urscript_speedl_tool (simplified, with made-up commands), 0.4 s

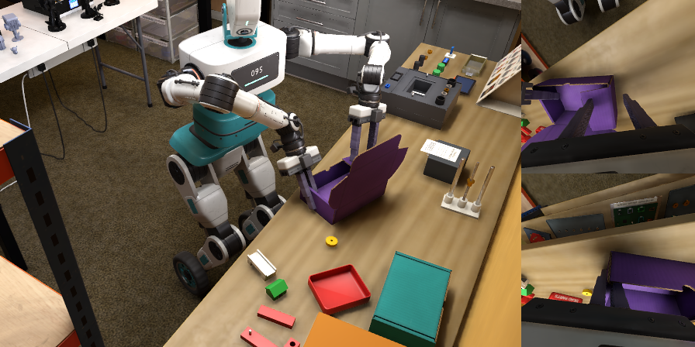R 188 1044 1088, 35 82 -46, 79 0 61, 9. L 347 976 1244, -3 95 -33, 76 23 60, 70. Base. Camera 1064, 2 65 76, 100 -2 0

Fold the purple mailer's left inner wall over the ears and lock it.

right: speedl(in_tool([0.000, 0.000, 0.000, 0.00, 0.00, 0.00]), a=5)
right: rq_move(254)
left: speedl(in_tool([-0.008, -0.014, 0.060, -0.03, -0.31, 0.00]), a=5)
left: rq_move(161)
set_base([0.000, 0.000, 0.000])
